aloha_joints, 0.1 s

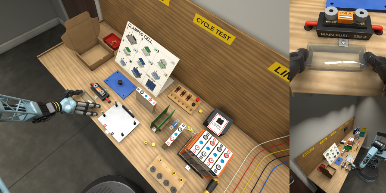R joints 17 49 -6 113 84 -45 69, 610 -433 814, 1 -80 -60, -100 -2 0, 99, tips 0 -64 176, 30 108 170, 0 58 178, -30 114 165. Torso joints 470. Base. Camera 71 -358 1712, 29 -35 -89, -71 -70 4
[0.290, 0.855, -0.098, 1.980, 1.459, -0.777, 1.197, 0.65, 0.000, -0.064, 0.176, 0.030, 0.108, 0.170, 0.000, 0.058, 0.178, -0.030, 0.114, 0.165, 0.470, 0.000, 0.000, 0.000]

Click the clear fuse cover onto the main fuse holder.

[0.290, 0.846, -0.098, 1.983, 1.465, -0.777, 1.187, 0.56, 0.000, -0.041, 0.175, 0.030, 0.108, 0.169, 0.000, 0.022, 0.174, -0.030, 0.106, 0.170, 0.470, 0.000, 0.000, 0.000]
